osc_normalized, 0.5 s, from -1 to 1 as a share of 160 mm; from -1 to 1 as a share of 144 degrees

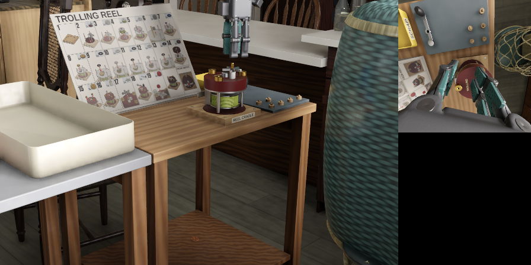R 604 -158 172, 1 0 -100, -86 51 -1, 40. Camera -363 1101 473, 62 -71 -33, -75 -66 1

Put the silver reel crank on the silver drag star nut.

[0.433, -0.551, -0.377, -0.002, 0.001, 0.125, 0.29]
